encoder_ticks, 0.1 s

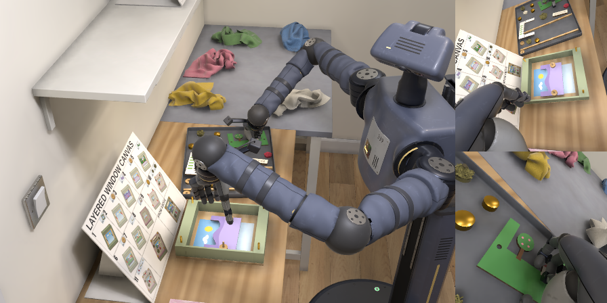R joints 79 80 -110 114 46 -89 136, 386 -496 0, 0 -1 -100, -1 -100 1, 24, tips 16 19 107, 17 74 107, 6 43 74, -10 40 66, -21 39 59. L joints 101 37 -79 71 114 -95 -35, 561 187 311, -17 20 -97, -19 95 23, 96, tips 15 12 123, 21 -106 124, 4 -106 125, -13 -107 122, -28 -104 102. Torso joints 660. Base. Camera 653 1139 1165, -9 -81 -59, -99 13 -2
2951,2953,795,3345,2576,1036,3599,24,16,19,107,17,74,107,6,43,74,-10,40,66,-21,39,59,3202,2465,1144,2858,3342,967,1646,96,15,12,123,21,-106,124,4,-106,125,-13,-107,122,-28,-104,102,660,0,0,2048

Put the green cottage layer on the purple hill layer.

2949,2952,794,3343,2576,1038,3600,19,17,22,107,17,69,107,6,43,74,-10,40,66,-22,39,59,3202,2464,1144,2856,3342,967,1646,96,15,12,123,21,-106,124,4,-106,125,-13,-107,122,-28,-104,102,660,0,0,2048
